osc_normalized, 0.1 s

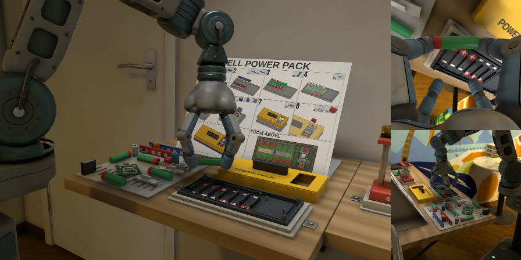R 403 -354 871, -20 -3 -98, -50 -86 13, 82, tips 0 -56 158, 56 0 158, 0 45 157, -45 0 157. Base. Camera -248 -485 1095, 94 23 -24, 24 -97 2

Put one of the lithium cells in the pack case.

[-0.077, -0.137, -0.001, 0.007, -0.005, 0.134, 0.18, 0.000, 0.011, 0.002, -0.019, 0.000, 0.000, 0.000, -0.016, -0.010, 0.016, 0.000, -0.010, 0.000, 0.000, 0.000]
